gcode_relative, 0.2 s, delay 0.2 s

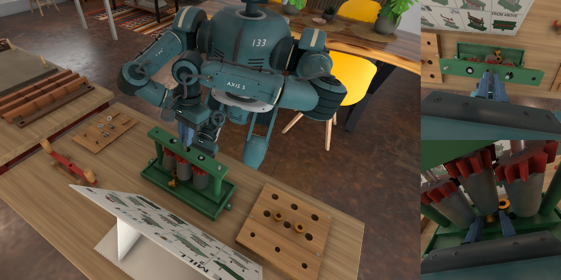R 441 -34 850, 90 -7 -43, -7 -100 0, 36. L 455 -33 1017, 10 -2 -99, -28 -96 -1, 10. Base. Camera 846 181 1475, -66 -24 -72, -38 92 5

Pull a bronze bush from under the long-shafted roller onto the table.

T1 G91 G1 X2.2 Y-0.2 Z0.1
T2 G91 G1 X0.0 Y0.0 Z0.0 A0.0 B0.0 C0.0 S0.0
